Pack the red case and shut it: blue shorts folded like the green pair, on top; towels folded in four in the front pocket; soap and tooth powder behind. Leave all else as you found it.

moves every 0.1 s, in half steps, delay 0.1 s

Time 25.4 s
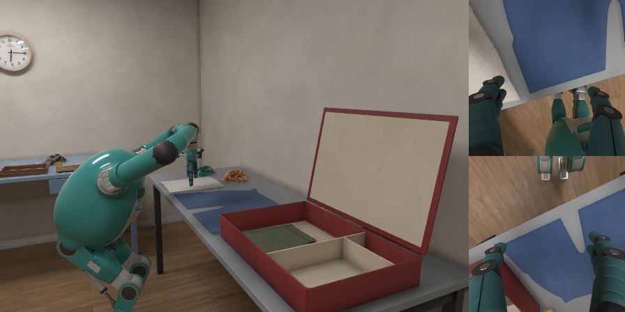C511 R450608650501600500495500600126t500425646i512574647m488574647e434565578 L437619728500600500505500400126t500575645i512426647m488426647e406572795

hold
R508488482499500497500 L504486514501498494500
R523470451501498494500 L511466534503494486500
R532458433501498491500 L514450545504492481500
R535456428501498489500 L513448549505490480500
R535456430501498489500 L515448550506490481500
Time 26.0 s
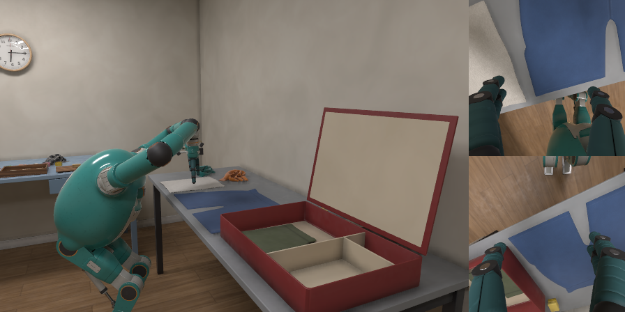C511 R456601638507600501493499600126t500425646i512574647m488574647e429565570 L440610737513599503511501401126t500575645i512426647m488426647e398572799

R535456430501498491500e466496462 L515450550506492481500
R534456429499498490500 L518450549506492481500
R534456429500498488500 L515448550505490480500
R534456429500498488500 L516450548505490480500
R535456428501498491500 L516450548507490479500
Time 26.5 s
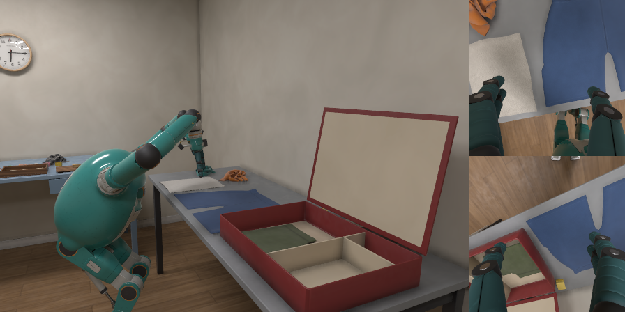C511 R465589619516599502491499600126t500425646i512574647m488574647e421565561 L445596750530595509520503402126t500575645i512426647m488426647e390572802

R535456430501498491500 L516450548507490479500
R535456430500498488500 L516450548505492480500
R534456429500498488500 L515450550505492480500
R534456429500498488500e484494491 L515450550506490481500
R535456430499498490500e487492495 L518450549506490481500
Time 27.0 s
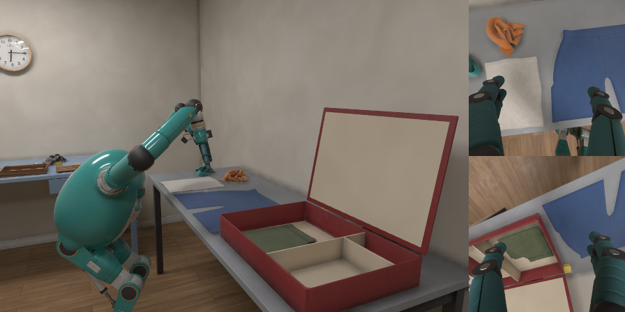C511 R475576599525597504489499599126t500425646i512574647m488574647e416565557 L450582764546587517529503404126t500575645i512426647m488426647e385572804

R535458430501500491500e492492498 L518450549506490478500
R535458430501500489500 L516450548506490478500
R534456429500498488500 L516450548505492480500
R534456429500498488500 L516450548505492480500
R535456430499498490500 L518450549506490478500
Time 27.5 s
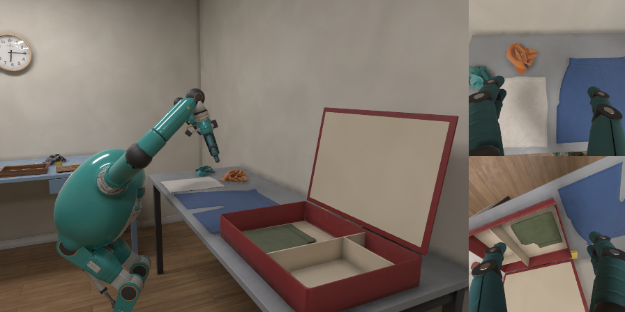C511 R484564580534594505487499599126t500425646i512574647m488574647e415563558 L455568777560576525537501407126t500575645i512426647m488426647e382572805

R525468448500500493500 L511464536504492484500
R512486479499500495500 L504484516
hold
R500500500
hold
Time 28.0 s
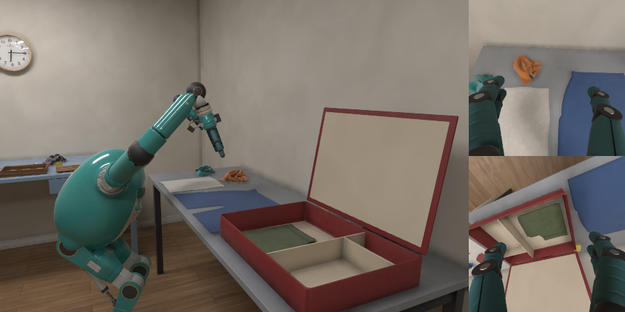C511 R488560573537593505486500599126t500425646i512574647m488574647e416561560 L457562782565571528540500408126t500575645i512426647m488426647e381572805

B500502498
B501507494
B502514487
B504521481
B505526476
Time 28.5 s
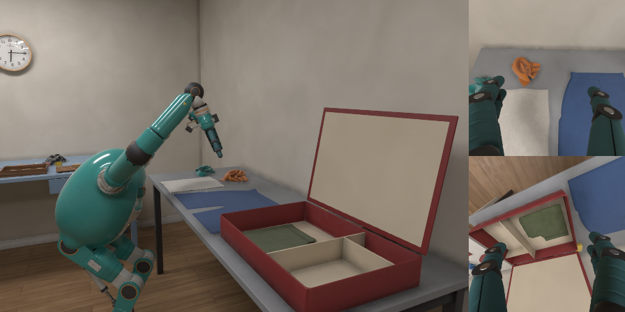C511 R485560573537593504490500599126t500425646i512574647m488574647e413561563 L461562783566571526537500407126t500575645i512426647m488426647e387572809

B505530472
B505532470
B506534469
B506533469
B505531470
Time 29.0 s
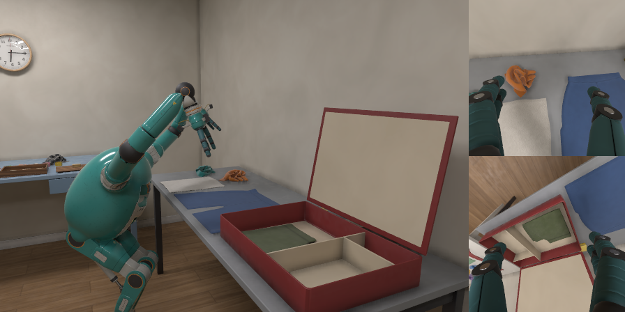C511 R475560576538593499501500600126t500425646i512574647m488574647e403561573 L476563787568571518526500404126t500575645i512426647m488426647e405572821

L501500498 B505528474
B504523478
B503517484
B501510490
B500504496
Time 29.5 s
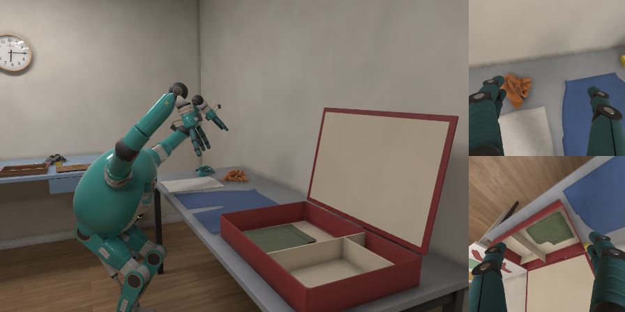C511 R470560578537593496509500600126t500425646i512574647m488574647e397561580 L486563788569571513519500402126t500575645i512426647m488426647e417572827

hold
hold
hold
hold
hold
hold
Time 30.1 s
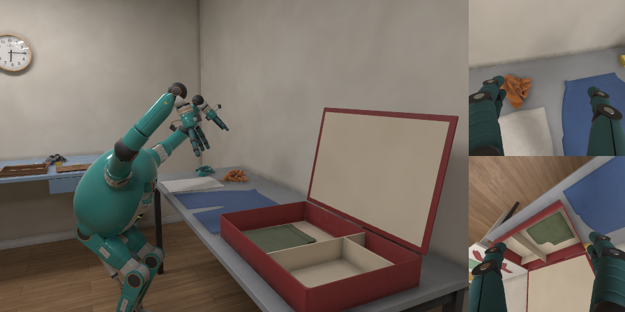C511 R469560578537593497509500600126t500425646i512574647m488574647e397561580 L486563788569571513519500402126t500575645i512426647m488426647e417572827

R500514532500494504500t500501500 L508514493498498503500t500499500i500501500m500501500
R498528564499488506500t500506503i500495502m500495502 L517528487498498508500t500494503i500505502m500505502
R499534578498484508500t500503500i500497500m500497500 L522534485497498510500t500497500i500503500m500503500
R497532577499484509500t500504501i500496501m500496501 L522534485497496510500t500494502i500504502m500504502
R497532577499484509500t500513503i500491503m500491503e511502504 L520532486497496510500t500486503i500510503m500510503
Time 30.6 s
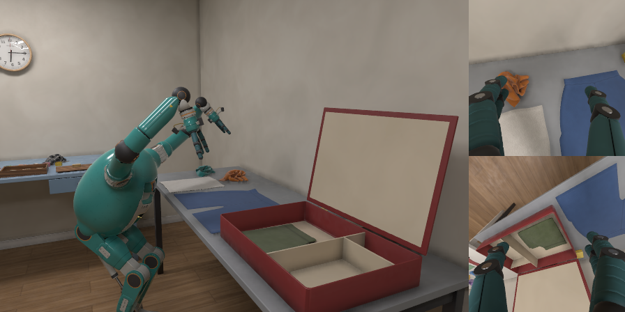C511 R469567593533595499498502600123t500429647i512570648m488570648e398564579 L490569785564575513521499402124t500570647i512430648m488430648e420572826

R498532575499484509500t500502499i500497499m500497499e512500507 L520532486497498510500t500498499i500503499m500503499
R497534577499484511500i500499498m500499498e517500510 L520532486497498510500i500500498m500500498
R499534578499484509500t500497497 L521534484497498510500t500504497i500498497m500498497
R500532576499484509500t500501499i500498499m500498499 L521534484498498508500t500499499i500502499m500502499
R498532575499484509500t500504500i500496500m500496500 L521532484498496508500t500496499i500504499m500504499
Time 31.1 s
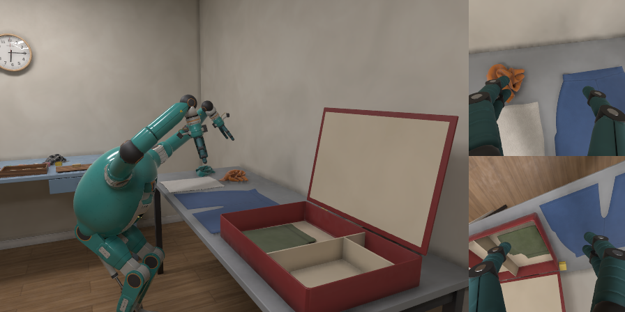C511 R469576614524597501483503599115t500434646i512566647m488566647e403564582 L495579781557581513523499403115t500566646i512435647m488435647e424573823

R497532577499486509500t500505500i500495500m500495500 L521532487497496510500t500496500i500504500m500504500
R497534577499486509500i500496500m500496500 L522532485495498509500t500493501i500504501m500504501
R497532577501484510500i500496500m500496500e530498524 L521534484495498509500t500499500i500503500m500503500
R498532575499484509500t500502500i500495500m500495500e531496527 L520534486497496510500t500498500i500504500m500504500
R498532575499484509500i500495500m500495500e533496531 L520532486497496510500t500499499i500504499m500504499
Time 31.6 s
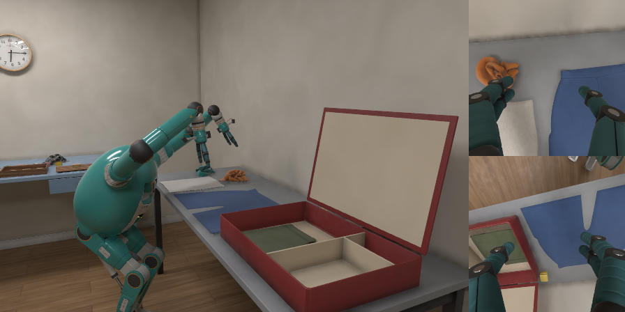C511 R468585634516599503470502595102t500439646i512559647m488559647e411564588 L500588777549586512527498404103t500561646i512441647m488441647e429574820

R499534578499484509500t500503500i500495500m500495500 L521532484498498508500t500497500i500504500m500504500
R497534577499484509500t500503500i500496500m500496500 L521534484498498508500t500497500i500503500m500503500
R496532576499486509500t500503500i500495500m500495500 L520534486497498510500t500497500i500504500m500504500
R486532573499492506500t500503500 L520532486497496510500t500497500
R474534570500496504500t500504500i500496500m500496500 L522532485497496510500t500497500i500505500m500505500
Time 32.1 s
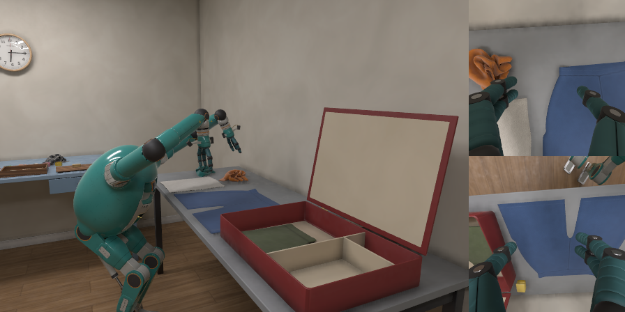C511 R466594655508600503458500591091t500443646i512552647m488552647e421565597 L505597773541591511530498405093t500557646i512447647m488447647e435575816

R468534567t500504500i500497500m500497500 L521532484497498510500t500497500
R468534567499500502500t500504500i500496500m500496500e516496525 L521532484498498508500t500497500i500505500m500505500
R468534567499500502500t500504500 L521534487498498508500t500496500i500503500m500503500e515500486
R467534566501500503500t500504500i500495500m500495500 L521534487495496509500t500496500i500504500m500504500e515502486
R467534566500500504500t500504500 L520532486495496509500t500496500
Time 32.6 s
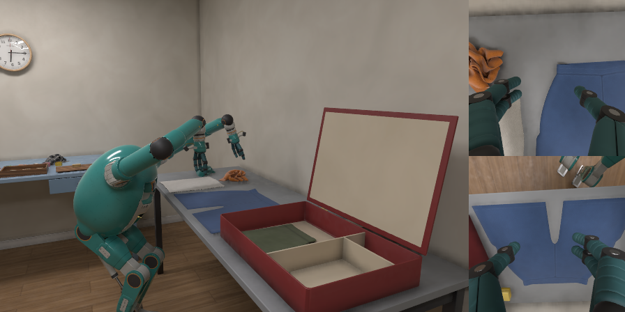C511 R458603673506600502457500590080t500449646i512547647m488547647e427565605 L511606769532594509533497406082t500552646i512452647m488452647e440576812

R468534567t500504500i500495500m500495500 L521534484497498510500t500496500i500504500m500504500
R467534569499500502500t500503500i500497500m500497500 L521534484498498508500t500496500
R468534567499500502500t500503500i500496500m500496500 L521534484498498508500i500505500m500505500
R468532567501500503500t500503500 L520532486497496510500t500497500
R468534567500500504500t500504500i500496500m500496500e519500555 L520532486497496510500t500497500i500505500m500505500
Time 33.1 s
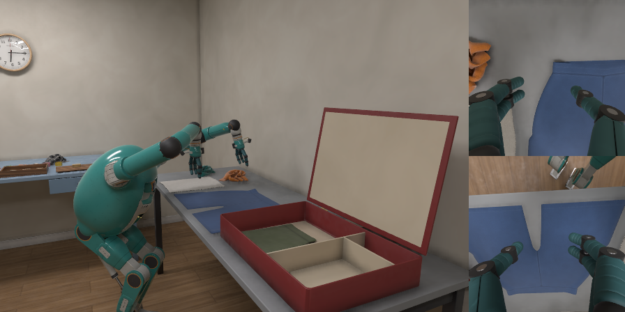C511 R449612692503600501457500591070t500454646i512541647m488541647e434566618 L516615764524597507536498407072t500547646i512458647m488458647e446579806

R467534569e517498558 L521534484497498510500t500497500
R467534569499500502500t500504500i500495500m500495500e516502560 L522534485495498509500t500496500i500504500m500504500
R467534566499500502500t500504500e515506559 L522534485496496507500t500496500
R467536566501500503500t500504500i500495500m500495500e513508563 L520534486498496508500t500495500i500504500m500504500
R463538564501500503500t500505500i500497500m500497500 L520532486497498510500t500495500
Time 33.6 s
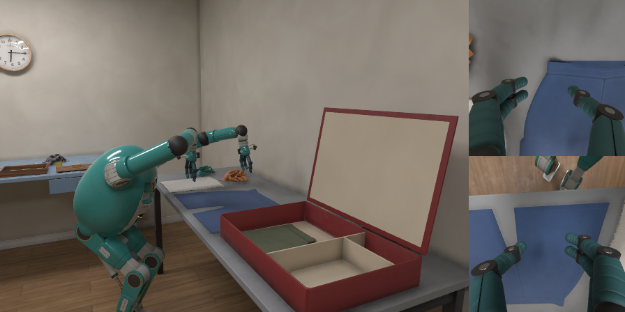C511 R440622710500600500458500591059t500460646i512535647m488535647e438567635 L521625760515599505538499408061t500541646i512463647m488463647e452582799

R459542560t500505500i500496500m500496500 L520532486497498510500t500495500i500505500m500505500
R457544559t500505500 L521534484498498508500t500495500
R456546558t500504499i500497499m500497499 L521534484498498508500
R456546558t500513497i500490498m500490498 L522534485497496510500t500487497i500510498m500510498
R456546558t500503500i500499500m500499500e496514567 L521534487495496509500t500494500i500505500m500505500
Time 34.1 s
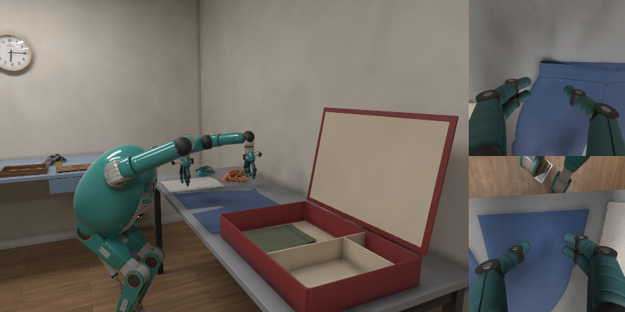C511 R429634726500600500458500591044t500469645i512529646m488529646e440571652 L527634756505600502541500409046t500532645i512469646m488469646e458586790

R456546560t500507499i500495500m500495500e493512565 L520534486496498507500t500497500i500502500m500502500
R458542557t500499501i500501501m500501501 L518530485498498508500t500491498i500507499m500507499
R474524533t500507499i500495500m500495500 L512518491t500501500i500500501m500500501
R492508509t500498501i500501501m500501501 L505506496i500499501m500499501
L500500500
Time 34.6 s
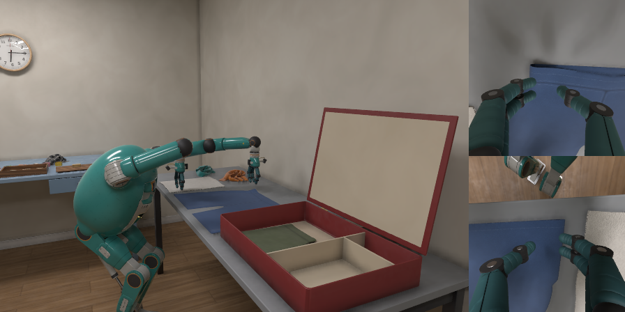C511 R421643737500600500458500591034t500475645i512526646m488526646e438574665 L530640753500600500542500409037t500527645i512474647m488474647e462590782

R498500499 Lt500502501
R500502500 L500504500
R498516499 L501522503
R497532498 L500540504
R497540498 L499550506
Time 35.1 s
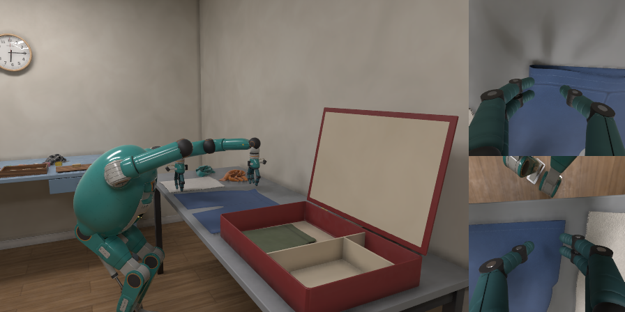C511 R420646737500600500458500591039t500471646i512527647m488527647e439576665 L530645754500600500542500409040t500529646i512473647m488473647e461592783

R498538499 L497548505
R498526499 L498534503
R500516500 L500518500
R500512500 L500510500
R498510499 L500510500
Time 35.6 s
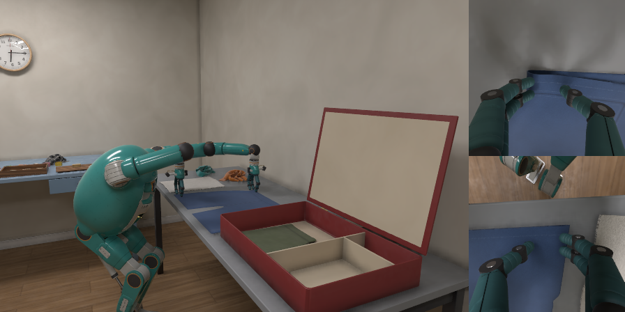C511 R420653737500600500458500591039t500471646i512527647m488527647e440579666 L530653754500600500542500409040t500529646i512473647m488473647e461596785

R500510500 L502510501
R500512500 L500510500
Ri500501500m500501500 L500508500
hold
hold
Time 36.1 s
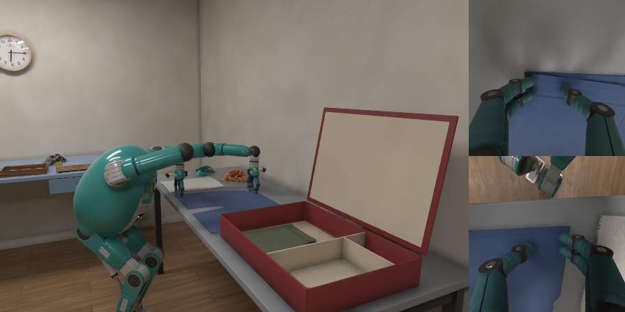C511 R420653737500600500458500591039t500471645i512527646m488527646e440580666 L530654754500600500542500409040t500529646i512473647m488473647e461596785

Li500499500
Rm500502500 Lm500499500
R500508500i500502500 L502504501
L502508501
R500506500
Re499498502 Li500499500m500499500
hold
Li500498500
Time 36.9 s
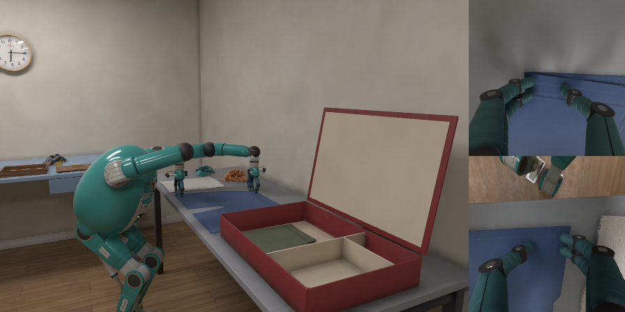C511 R420653737500600500458500591040t500471645i512528646m488528646e440579666 L530655754500600500542500409040t500529646i512472646m488472646e461597785

Rt500502500i500499500m500499500 Lt500499500i500499500
Rt500508498i500495499m500495499 Lt500493498i500504499m500504499
Rt500516495i500488497m500488497 Lt500486496i500510498m500510498
R500506500t500521493i500484496m500484496 Lt500482494i500514497m500513497
Rt500514496i500489498m500489498 Lt500488496i500510498
Rt500504500i500495500m500495500 Lt500496500i500505500m500505500
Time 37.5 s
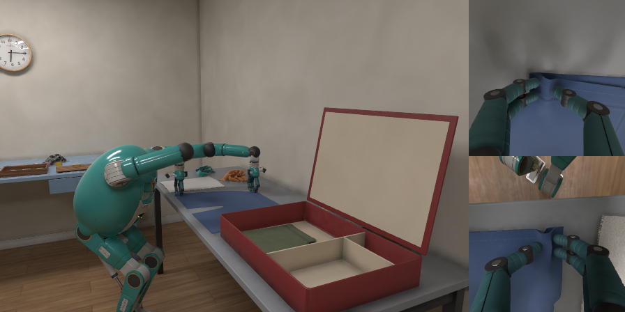C511 R420654737500600500458500591009t500489640i512515643m488515643e440579666 L530655754500600500542500409013t500513641i512484644m488483644e461597785

Rt500499502i500499501m500499501 Lt500501502i500501501
Rt500496502i500502501m500502501 Lt500504502i500498501m500499501
Rt500491503i500507502m500506502 Lt500508503i500494502m500495502
Rt500488504i500510503m500509503 Lt500511503i500492502m500492502
Rt500488504i500510503m500509503 Lt500510502i500492502m500492502
Rt500489503i500508502m500509502 Lt500508502i500493502m500493502
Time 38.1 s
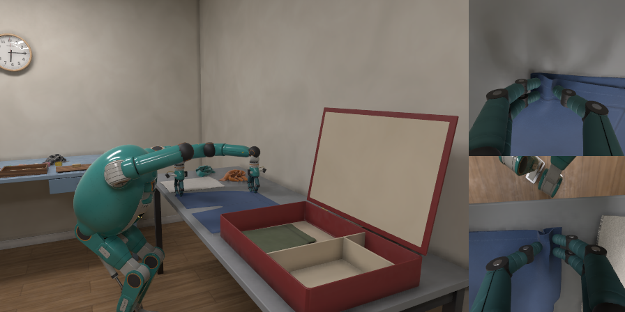C511 R420653737500600500458500591021t500481644i512519645m488519645e440579666 L530655754500600500542500409024t500521645i512480645m488480646e461597785

Rt500491502i500506501m500507501 Li500494502m500494502
Rt500492502i500505501 Lt500504501i500494501
Rt500497501i500502501m500502501 Lt500501500i500497501m500498501
Rt500507499i500494499m500494499 Lt500494498i500504499m500504499
Rt500516495i500487497m500487497 Lt500487496i500510498m500509498
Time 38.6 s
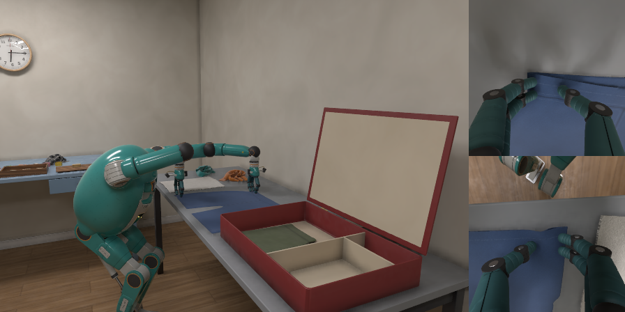C511 R420653737500600500458500591031t500476645i512524647m488524647e440579666 L530655754500600500542500409030t500524645i512477646m488478646e461597785

Rt500523491i500481494m500481494 Lt500482494i500514496m500513496
Rt500516494i500486496m500486496 L500504500t500487496
Rt500505499i500495499m500494499 Lt500496499i500505499m500505499
Rt500498503i500500502m500501502 Lt500502502i500500501m500501501
Rt500497503i500502502 Lt500504503i500498502m500499502
Rt500495503i500503502m500503502 Lt500505503i500497502m500497502
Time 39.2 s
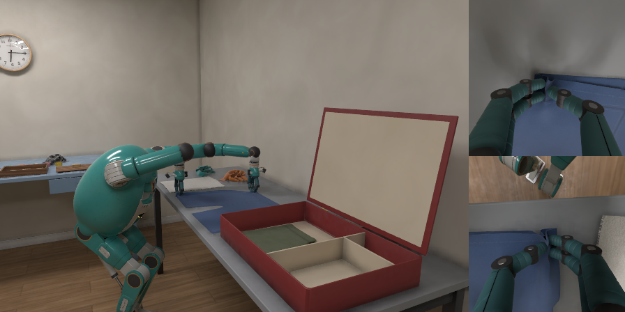C511 R420654737500600500458500591001t500492641i512510644m488510644e440579666 L530655754500600500542500409005t500510642i512489644m488489644e461597785

Rt500491503i500507502m500506502 Lt500507503i500494502m500494502
Rt500488503i500509502m500509502 Lt500509502i500492502m500492502
Rt500489503i500509502m500509502 Lt500508502i500492502m500492502
Rt500490503i500508502m500508502 Lt500507502i500493502m500493502
Rt500494503i500505502m500504502 Lt500503501i500497501m500497501
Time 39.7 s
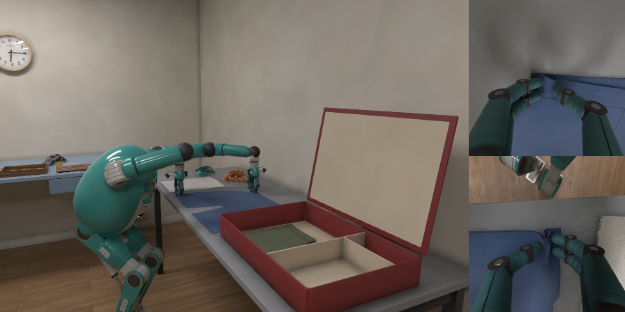C511 R420653737500600500458500591017t500483644i512517646m488518646e440579666 L530655754500600500542500409020t500519645i512483646m488483646e461597785

Rt500500501i500499500m500499500 Lt500496499i500502500m500502500
Rt500507498i500494498m500494498 Lt500491497i500507498m500507498
Rt500512496i500490497m500490497 Lt500488495i500509497m500509497
Rt500513495i500489497m500489497 Lt500488496i500509497m500509497
Rt500514494i500487496m500487496 Lt500489496i500509497m500509497
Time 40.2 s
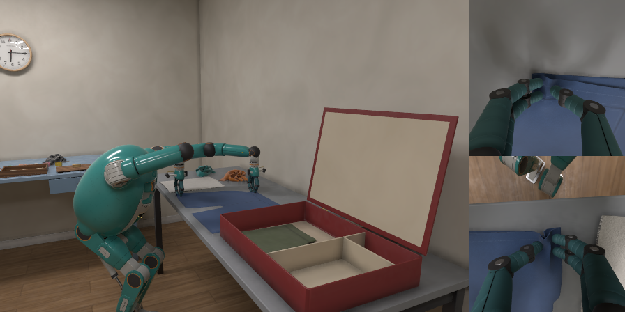C511 R420654737500600500458500591007t500489643i512513645m488513645e440579666 L530655754500600500542500409004t500510641i512489644m488489644e461597785

Rt500508497i500492498m500492498 Lt500494499i500506499m500506499
Lt500494498i500506499m500507499
Rt500505499i500497499m500496499
Rt500510496i500492497m500492497 Lt500490496i500509497m500509497
Lt500491496i500508497
Rt500516491i500487494m500486494 Lt500484492i500514495m500514494
Rt500518490i500486494m500485494 Lt500483491i500514494
Lt500482490i500516493m500515493
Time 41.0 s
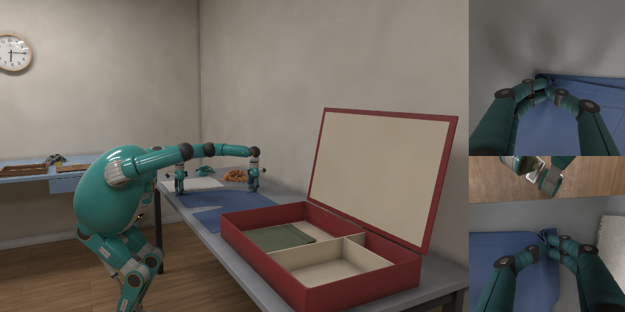C511 R420654737500600500458500591000t500494642i512506644m488507644e440579666 L530655754500600500542500409000t500506642i512492645m488494644e461597785

Rt500518490i500486494 Lt500481489i500516492m500516492
Rt500519489i500485493m500485493
hold
Lt500481489
hold
Li500517492
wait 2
Lt500484491m500514493
hold
Li500515493
hold
R498500499 L500502500t500484490m500514493
R502488497 L501494498
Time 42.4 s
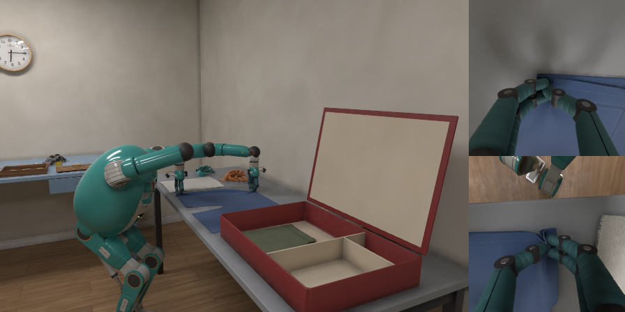C511 R420653737500600500458500591000t500494642i512506644m488507644e440579666 L529655754500600500542500409000t500502641i512495644m488498643e461597785

R504476493 L502486497
R504470493 L502480497i500511494
R504468493 L502478497m500514493
R504468493 L500478496
R506466490 L501480494t500485491
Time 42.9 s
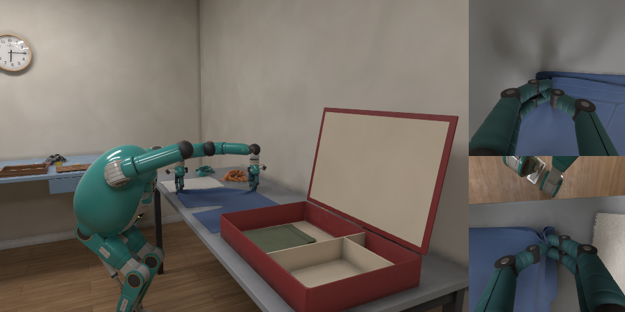C511 R421646735500600500458500591000t500494642i512506644m488506644e440576663 L530650753500600500542500409000t500500640i512501642m488498643e462594784

R511462481e497474477 L502480492501500498500
R517458475 L504478489503500495500
R517458470 L503476486503500495500i500511495
R517458470 L503476486503500495500m500515493
R517456470 L502478488503500495500t500485490i500511494
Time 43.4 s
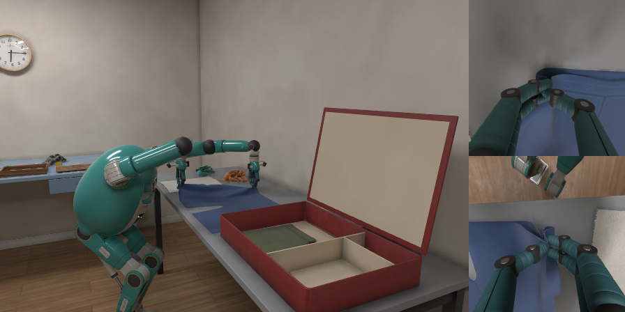C511 R425635728500600500458500591000t500494642i512506644m488506644e439570654 L531644750504600502542500409000t500500641i512501643m488498644e462591782

R518456469 L502478488503500495500t500484490i500511493
R517456470 L504478489503500495500i500512493m500515492
R517464475 L504480489
R511480485 L502488492499500497500t500484490
R503494495
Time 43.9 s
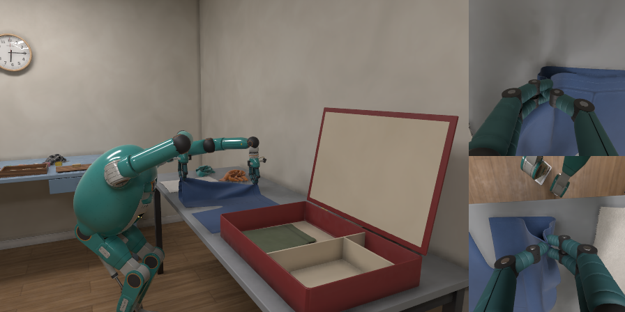C511 R429625721500600500457500590000t500494642i512506644m488506644e439567647 L532639747508600504542500409000t500499641i512501643m488499644e462589781

hold
hold
hold
hold
hold
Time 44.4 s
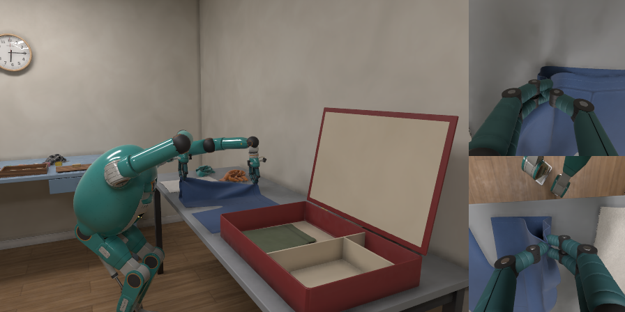C511 R429625721500600500458500591000t500494642i512506644m488506644e438566647 L532639748508600503542500409000t500499641i512501643m488499644e462589781

hold
hold
hold
hold
hold
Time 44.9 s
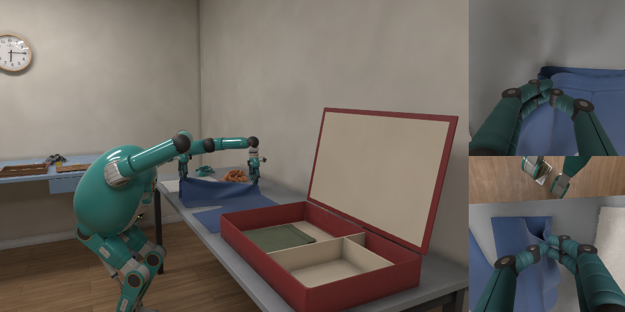C511 R429625721500600500458500591000t500494642i512506644m488506644e438566647 L532639748508600503542500409000t500499641i512501643m488499644e462589781

hold
B501499500
B503496500
B506490500
B511484500
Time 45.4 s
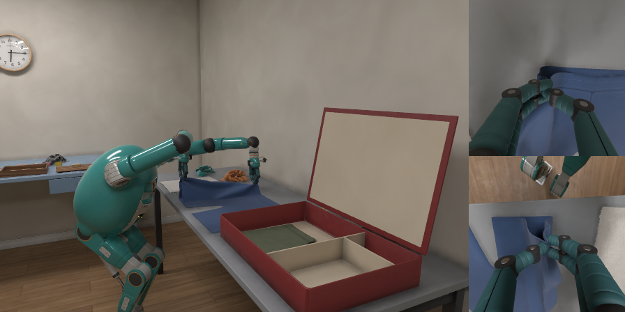C511 R430625720500600500458500591000t500494642i512506644m488506644e439567645 L532639746508600503542499409000t500499641i512501643m488499644e463589779

B515479500
B518475500
B520471500
B522468500
B524465500
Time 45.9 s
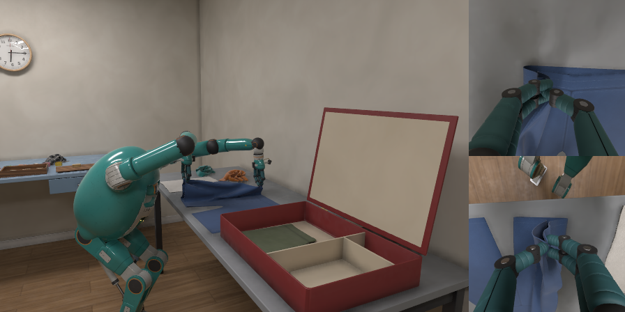C511 R437625704500600500458500591000t500494642i512506644m488506644e447566629 L540639730508600503542500409000t500499641i512501643m488499644e470589764

B525464500
B526464500
B525465500
B524466501
B522468501
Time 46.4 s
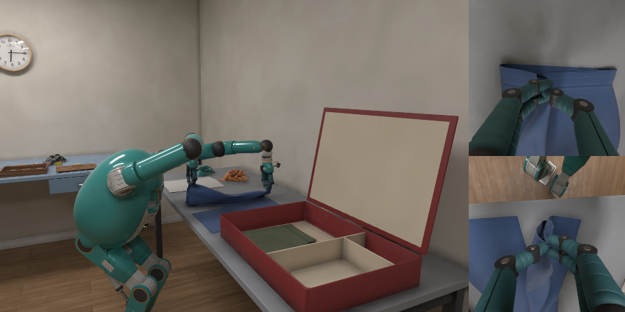C511 R447625682500600500457500590000t500494642i512506644m488506644e457567608 L550639709508600503542500409000t500499641i512501643m488499644e480589742

B520471500
B517475500
B515479500
B511485500
B507490500
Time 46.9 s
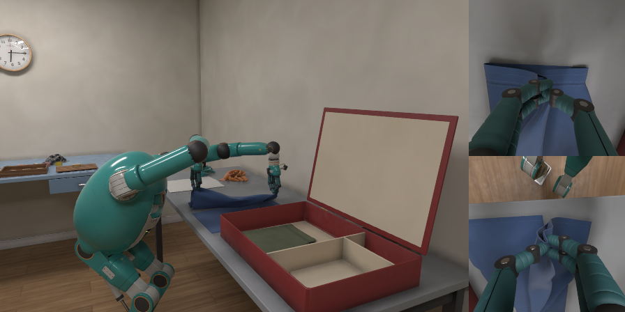C511 R454625668500600500457500590000t500494642i512506644m488506644e463567594 L557639694508600504542500409000t500499641i512501643m488499644e486589728

hold
hold
hold
hold
hold
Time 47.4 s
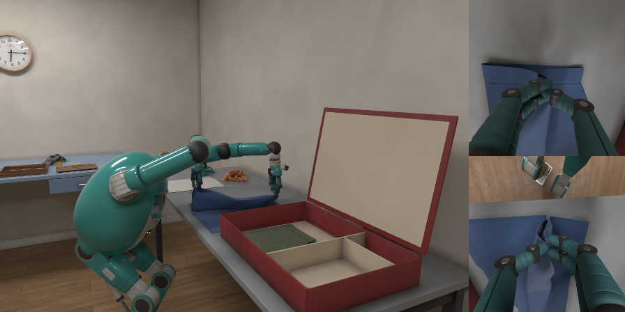C511 R454625668500600500457500590000t500494642i512506644m488506644e464567593 L557639694508600503542500409000t500499641i512501643m488499644e487589727

hold
hold
hold
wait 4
R514500471503502495500 L503500495505500499500
R526500443507506492500 L506502490509498496500
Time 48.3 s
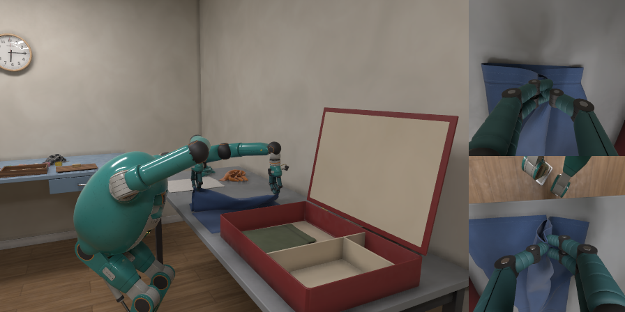C511 R455625665501600501458500591000t500494642i512506644m488506644e464567590 L557639694508600505542501409000t500499641i512501643m488499644e487589727

R532500428508506491500 L507502483511498497500
R531500430508506491500 L506502485511500497500
R532500433508506491500 L505502487511500497500
R532502433506506490500e481502420 L507502488509498496500
R530510432507506488500 L507506483511498497500
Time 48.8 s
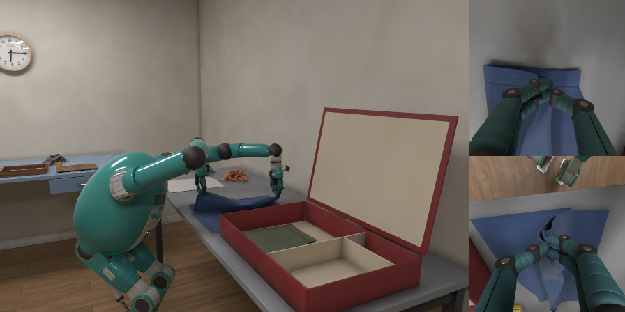C511 R464625647511599508463497593000t500494642i512506644m488506644e461568567 L559640690512598514543508410000t500499641i512501643m488499644e489589721

R527518433508506486500 L509510484514498496500
R527522433508508486500 L509514484514498496500
R530524432509508489500 L509512484513496498500
R529524434509506489500 L509512484513496498500m500515492
R526524434508506486500 L507512483513498498500t500485490
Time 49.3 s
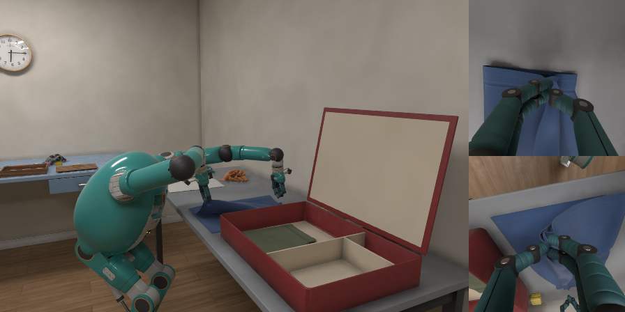C511 R472631629523596515468493595000t500494642i512506644m488506644e453575545 L561643686514596526546517413000t500498641i512501643m488500643e490590711

R522526446507506488500 L506512485510498499500
R517528459506504490500e467516453 L505512487507498500500
R513530466504504489500 L508512486507500500500
R513530466504506489500 L508512486507500500500
R514532464506506490500 L506512485505498499500t500487492i500511495m500512494
